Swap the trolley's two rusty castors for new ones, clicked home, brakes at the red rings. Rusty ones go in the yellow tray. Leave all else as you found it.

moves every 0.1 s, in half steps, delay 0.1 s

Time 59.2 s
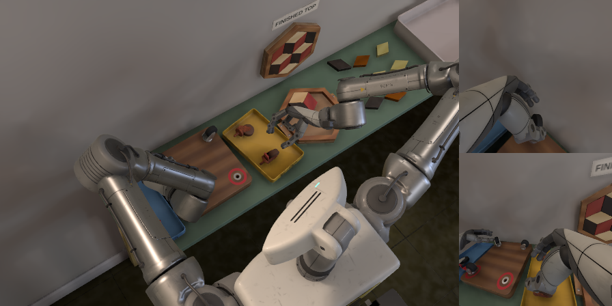C561 R553824444444574462442497582045t513520635i525581636m507582636r489543571e656729429 L463836429501550586600506495053t513484634i525415635m506415635r489457570e443745375

L517434436
L514446446
L510462462e513468501
L504480477e517472507
hold
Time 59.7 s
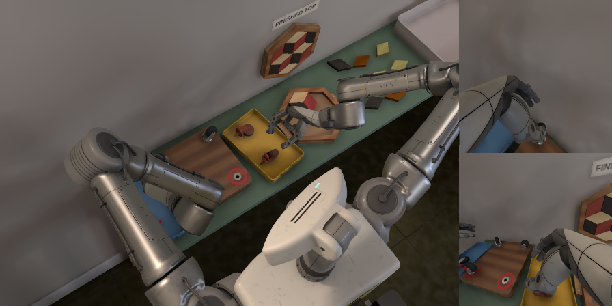C561 R553824444444574462442497582045t513520635i525581636m507582636r489543571e656729429 L467820415501550587600507495052t513483634i526415635m506415635r489457571e443732372

L499498497
hold
Rt500501500m500499500
R490498492500498500500t500497500i500503500m500503500 L500496496500502500500
R478498486500496500500i500504500 L497490494497504501500
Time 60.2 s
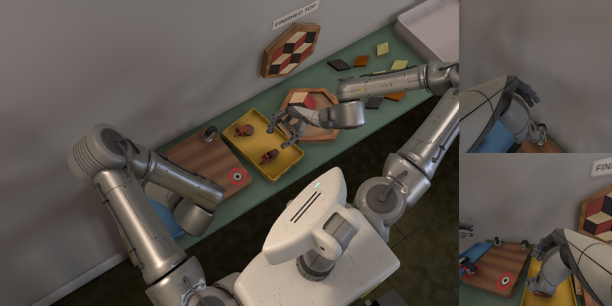C561 R553824444444574462442497581045t514520635i525581636m507581636r489543571e656729429 L467819414501550587600507495052t513483634i526415635m506415635r489457571e444731373

R458500477501490498500 L486488488493510501500
R437500465504484497500 L478490479487516502500
R416502454504480497500 L468494471483522502500
R407504449502478496500 L462498465477526504500
R418504455502482496500 L467500468480524503500
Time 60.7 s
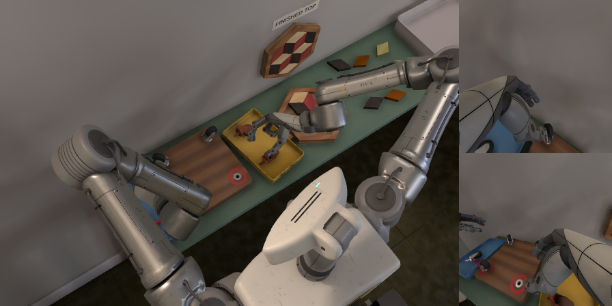C561 R537825435451575456431498573051t513517634i525585635m507584636r489543571e647733437 L462818409512559580598507480052t513483634i526415635m506415635r489457571e439722366

R442502468503486499500 L479502475486518501500e476470457
R461504476503490499500 L496506482488514500500e406534410
R464502478503492499500 L490500485489512503500e351588347
R459502475501492498500 L470494484494512503500e381576350
R445504467501488498500 L465496476491516504500e436526385
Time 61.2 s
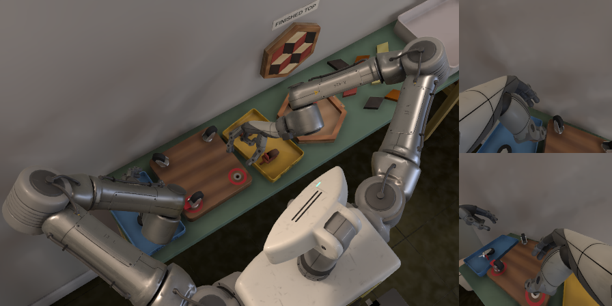C561 R523826428458577452423498564051t513517634i525585635m507584636r489543571e632736446 L458819404522570568593505464052t513483634i526416635m506415635r489457571e419724343

R426512460504482497500 L468500471485524506500e468482405
R411516454504478497500 L462502465481530506500e476474393
R405516448504476497500 L454504459481530506500e477484380
R403516444505476498500 L445506447484526505500e481498373
R403516444505476498500 L439508437485522506500e485506366
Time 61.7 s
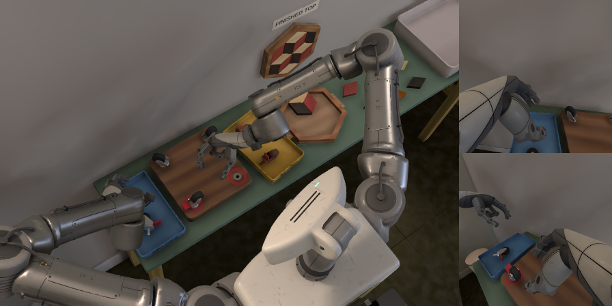C561 R501830416470579447412499548051t513517634i525585635m507584636r489543571e605738453 L448820394532580551582503443052t513483634i526416635m506415635r489457571e408724312

R404516447505478498500 L435510432488520505500e494512369
R405518448505478498500 L435510432489518503500e504512381
R407520449505476498500 L445508442492514502500e509510409
R407522449505476498500 L461504458494510503500e509506439
R409526450505478498500 L478502474496506503500
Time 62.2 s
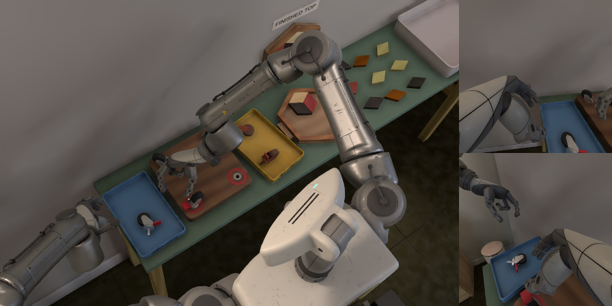C561 R474836402484582445404499527051t513517634i525585635m507584636r489543571e565734447 L431823377536586537572500430052t513483634i526416635m506415635r489457571e407726279

R414528453505478498500
R426532460505478498500 L501498498
R444534469504480500500
R466532479504484500500
R485526490502490501500
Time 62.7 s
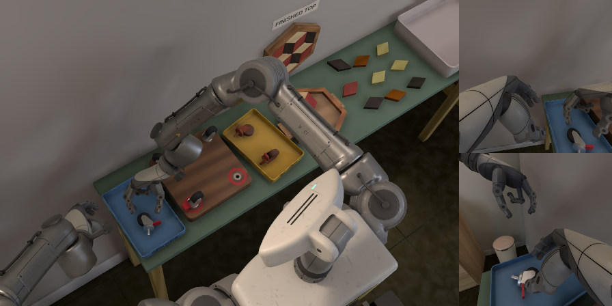C561 R454845391498584446400501506051t513517634i525585635m507584636r489543571e531733427 L429824375536586535570500429052t513483634i526416635m506415635r489457571e408726274

R496516498502496501500
hold
hold
R504498497
hold
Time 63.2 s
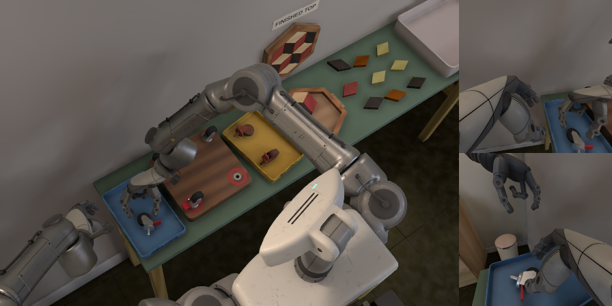C561 R453848390499585447400501503051t513517634i525585635m507584636r489543571e527736424 L429824375536586535570500429052t513483634i526416635m506415635r489457571e408726274

hold
hold
R506498501 L506498501
hold
hold
hold
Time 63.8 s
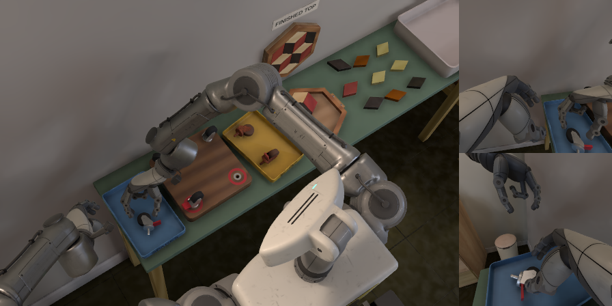C561 R454848390499585447400501503051t513517634i525585635m507584636r489543571e527737424 L429824375536586535570500429052t513483634i526416635m506415635r489457571e408726275

R502502501
R504510502
R504518500
R504526500
R503528499
R503528499502500501500t501504500i500498500m499498500
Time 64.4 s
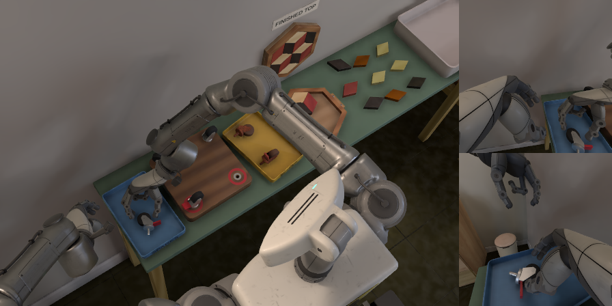C561 R454852391499585447400501503051t513517634i525585635m507584636r489543571e527740425 L429824375536586535570500429052t513483634i526416635m506415635r489457571e408726275

R503520499t501507500i500495500m499494500
R504514500
Rt501505500i500495500m500494500
R503500499t501505500i500495500m500494500
Rt501505500i500495500m500494500
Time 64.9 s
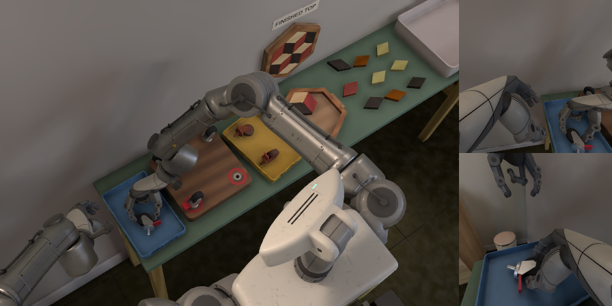C561 R454858391499585447400501503039t514524635i525579636m506578636r489543571e527745425 L429824375536586535570500429052t513483634i526416635m506415635r489457571e408726275

Rt500501500i500499500m500499500
Rt501517496i499493498m500493497r500500499
Rt503532489i498485496m500486494r500500497
Rt505542482i498479494m499480491
Rt505541483i498479494r500500497
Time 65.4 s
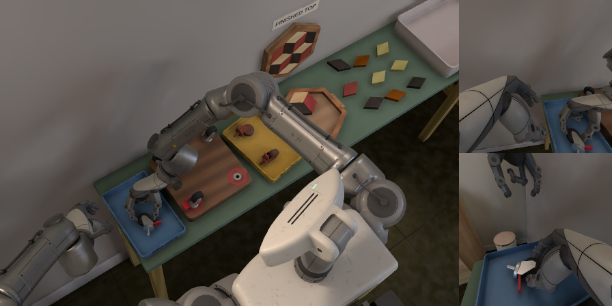C561 R454858391499585447400501503033t515527634i525577635m507575635r489544570e527745425 L429824375536586535570500429052t513483634i526416635m506415635r489457571e408726275

Rt505540483i498477493m500479491r500500497
Rt504540483r500500497
R503496499t504540483r500501497
R503492499t504540482r500501497
R503486499t505540482r500501497
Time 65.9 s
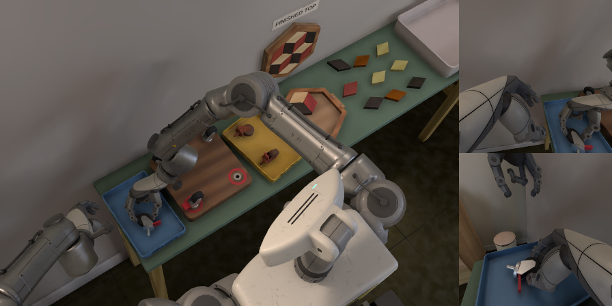C561 R454858391499585447400501503031t515528634i527577635m508575635r489544565e527745425 L429824375536586535570500429052t513483634i526416635m506415635r489457571e408726275

R504476500t505540482r500501497
R506464501503502504500t505540483
R512456502506504506500t505540483r500501498
R519450506510506510500t505540483r500501499
R528446506516510516500t505540483
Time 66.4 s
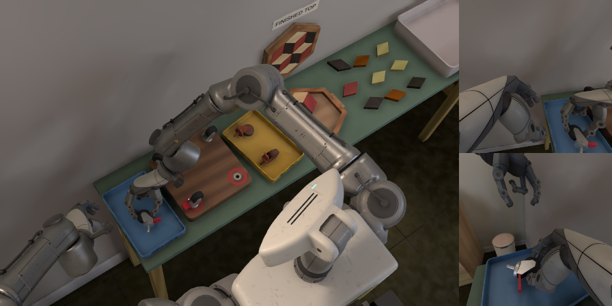C561 R455851391496586450400498505031t515528634i527576635m508575635r489546561e530739428 L429824375536586535570500429052t513483634i526416635m506415635r489457571e408726275

R536446509522514519500t505540483
R542448511526514519500t505540483
R542452514528514515500t505540483
R544454515531516515500t505540483e582542538
R544456515532518513500t505540483e560524524
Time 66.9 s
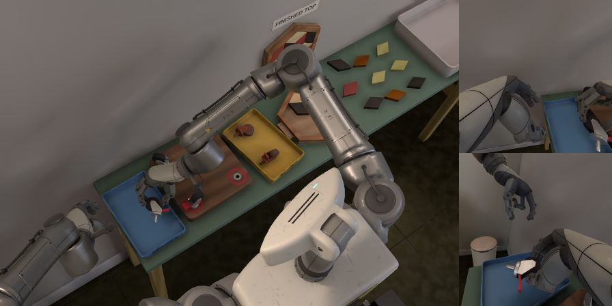C561 R463837395478593471403481514031t515528634i527576635m508575635r489546560e559748447 L429823375536586535570500429052t513483634i526416635m506415635r489457571e408727275

R545460513532518508500t505540483e536512513
R547462514533518507500t506540483e519496506
R548466517532518504500t506540483e508484502
R549472518532518499500t506540483e498480499
R551478519534518496500t506540483
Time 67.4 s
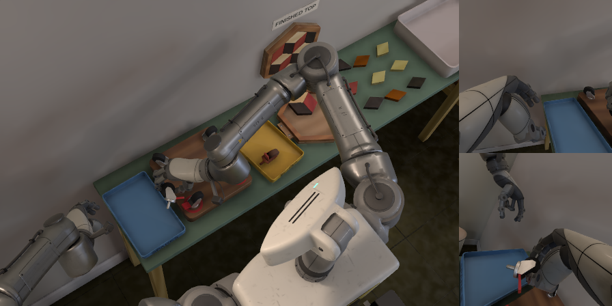C561 R475826402468594505408467522031t515528634i527576635m508575635r489546560e570749451 L429824375536586535570500429052t513483634i526416635m506415635r489457571e408726275

R553484520535518494500t506540483
R552488522533518493500t506540483
R554490523533518491500t506540483i496477493
R554492523532520488500t506540483
R552494522531520485500t506540483m498479492
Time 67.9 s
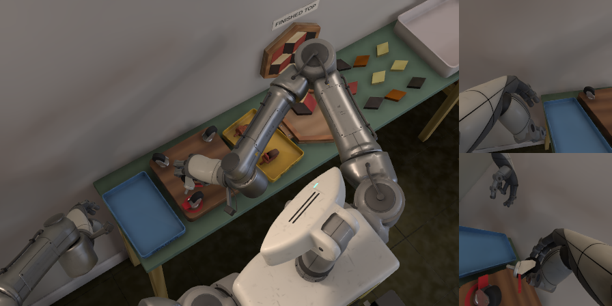C561 R489821409475589538411464527031t515528634i527576635m508575635r489546560e566745450 L429824375536586535570500429052t513483634i526416635m506415635r489457571e408726275

R552500522530520482500t506540483e447480476
R552506522529520480500t506540483e432466465
R549512522528522479500t506540483e423462458
R548518524526522478500t506540483e420464451
R548526524523522474500t506540483e424474451
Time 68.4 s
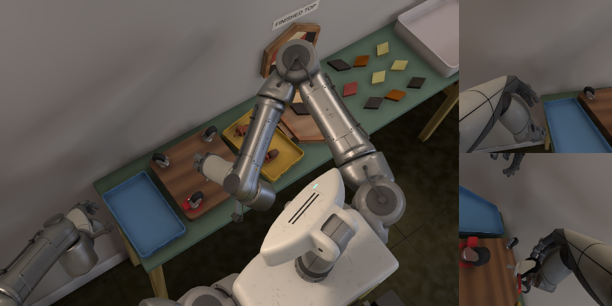C561 R503821417497578563411469534031t515528634i526577635m507574635r489546560e553739443 L429823375536586535570500429052t513483634i526416635m506415635r489457571e408726275

R546530525522522473500t506540483e428488449
R544536524522522473500t506540483e425498445
R540540522520522472500t506540483e427506442
R531544519518524471500t506540483e437520449
R524544515515524472500t506540483e454538463
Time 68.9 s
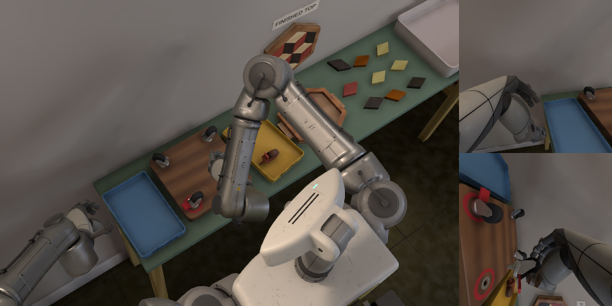C561 R516829424527561574413482546031t515528634i526577635m507574635r489546560e534737430 L429824375536586535570500429052t513483634i526416635m506415635r489457571e408726275

R515540510512520474500t506540483e472546480
R508534507508516477500t507540483e482540488
R504524505507512483500t507540483
R502514501505508491500t507540483
R501504498502504496500t507540483
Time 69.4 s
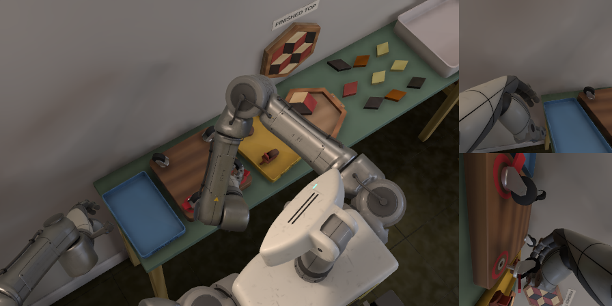C561 R521838426551545573420495559031t515528634i526577635m507574635r489546560e526747424 L429824375536586535570500429052t513483634i526416635m506415635r489457571e408726275

Rt507540483
Rt507540483
Rt507540483
R503500499t507540483
R503506499499500502500t507540483
R502512501500500504500t507540483
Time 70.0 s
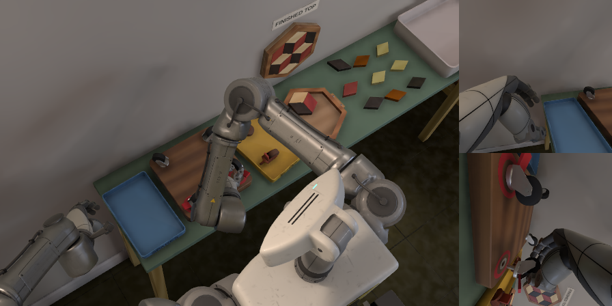C561 R521839426553543573421496561031t515528634i526577635m507574635r489546560e525748424 L429824375536586535570500429052t513483634i526416635m506415635r489457571e408726275

R502514501t507540483
R503514499t507540483
R503514499t507540483
R503514499t507540483
R503514499t507540483
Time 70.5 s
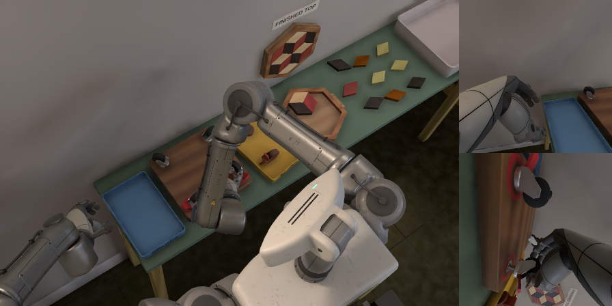C561 R520843426553544573421494561031t515528634i526577635m507574635r489546560e525752424 L429824375536586535570500429052t513483634i526416635m506415635r489457571e408726275

R503516499t507540483
R503516499t507540483
R503514499t507540483
R503518499t507540483
R504522500t507540483
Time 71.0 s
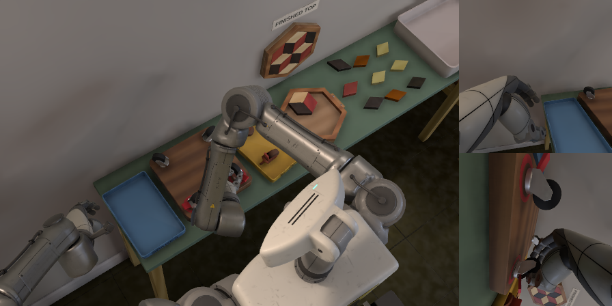C561 R520846426553544573421494561031t515528634i526577635m506574635r489546560e524755423 L429823375536586536570500429052t513483634i526416635m506415635r489457571e408726275

R504528500t505541482i497478493
R504532500t505541483
R505528503t505541483i498479494
R506512501t505540483i498483495m501476490
R506500501t505541483m500477491
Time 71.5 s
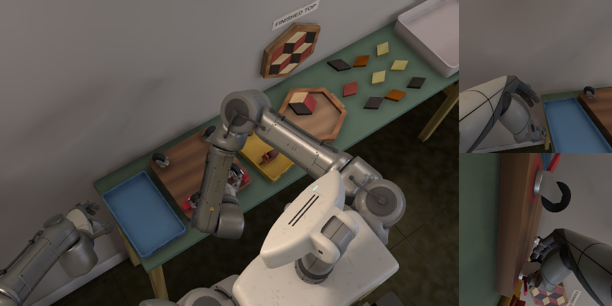C561 R520849426553543573421494561030t515528634i526571634m505577636r489546560e523757422 L429824375536586535570500429052t513483634i526416635m506415635r489457571e408726275

R506488501t505540483
R504488500t505540483
Rt505540483
Rt505540483
R503492499t505540483
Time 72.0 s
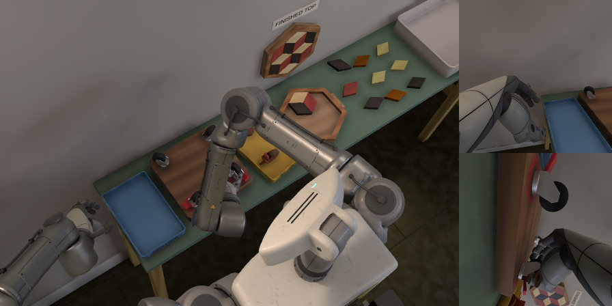C561 R521848426552545573420495560030t515528634i526571634m505577636r489546560e524756423 L429824376536586535570500429052t513483634i526416635m506415635r489457571e408727275

Rt505540483
Rt505540483
Rt505540483
R503498499t502524493i498491498m501487496
R502504496t500502500i500499500m500499500
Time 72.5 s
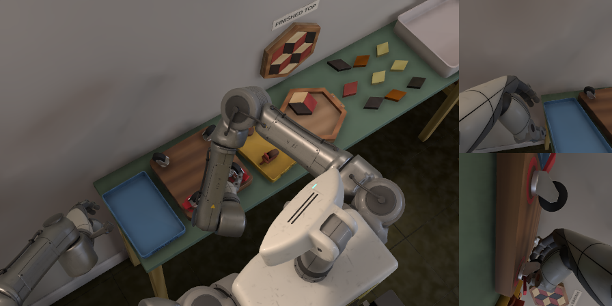C561 R521848427552544573420495560030t515528634i526571634m505577636r489546560e524756423 L429824375536586535570500429052t513483634i526416635m506415635r489457571e408726275

R502506496t500499500i500501500m499500500
Rm499501500
Ri500501500
Rt500500499i500501500m500501500
R503498499t499496500i500504500m500504500
R503494499t499491500i499511501m501508499r500498505
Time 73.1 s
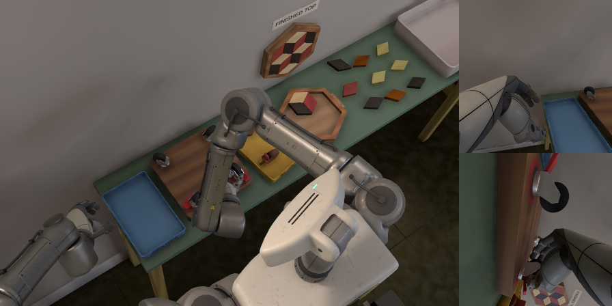C561 R521849426552544573421494561035t514525634i527573635m505580636r489546560e524757422 L429824375536586535570500429052t513483634i526416635m506415635r489457571e408726275

R503484499t498488500i499513501m502507499r500497507
R503472499t499493500i499508500m502503499r500497507e505480507
R506458497t500499500i500501500m501499500r500499506e509470509
R515446490e504458502
R526436478i500499500e486436479
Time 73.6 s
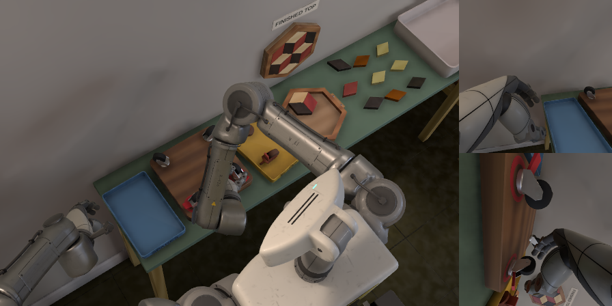C561 R521842426552544573421494561054t513516634i526585635m507586636r489543569e525752424 L429824375536586535570500429052t513483634i526416635m506415635r489457571e408726275

R538428464m500499500e468416450
R547426455r500500501e461412433
R550430454e469426435
R546442461e478442445
R535460474e489464466
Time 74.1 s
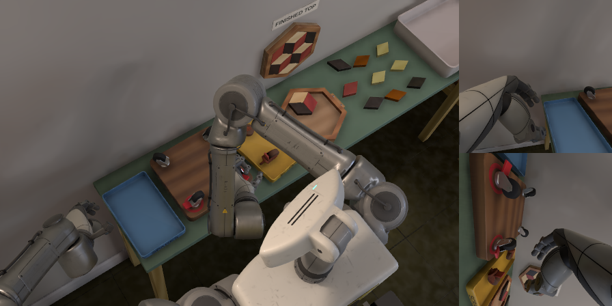C561 R532823416552545573420494560052t513517634i526584635m507585636r489543571e518732412 L429824375536586535570500429052t513483634i526416635m506415635r489457571e408726275

R522476485e497482485
R511490492
hold
hold
hold
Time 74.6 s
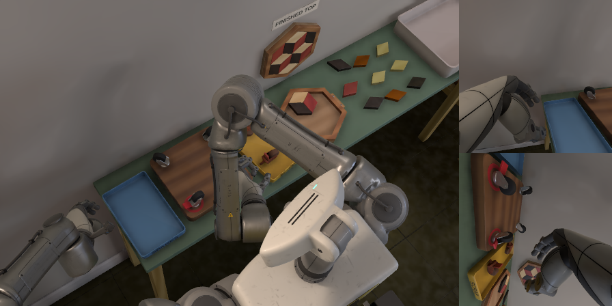C561 R535819413552544573421494561052t513517634i526584635m507585636r489543571e516727407 L429824375536586535570500429052t513483634i526416635m506415635r489457571e408727275

hold
hold
R503500499
hold
hold
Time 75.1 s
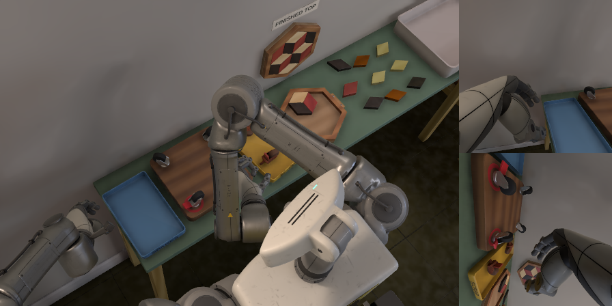C561 R535819413553544573421494561052t513517634i526584635m507585636r489543571e516727407 L429824375536586535570500429052t513483634i526416635m506415635r489457571e408727275

hold
hold
hold
hold
hold
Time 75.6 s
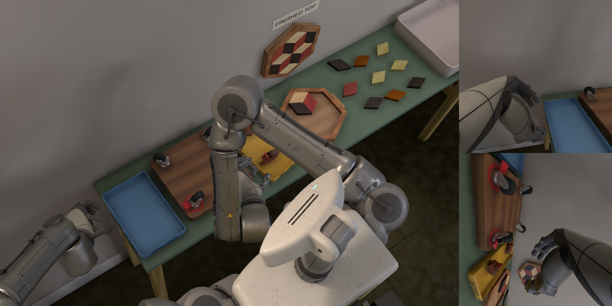C561 R535819413553544573421494561052t513517634i526584635m507585636r489543571e516727407 L429824375536586535570500429052t513483634i526416635m506415635r489457571e408727275

done
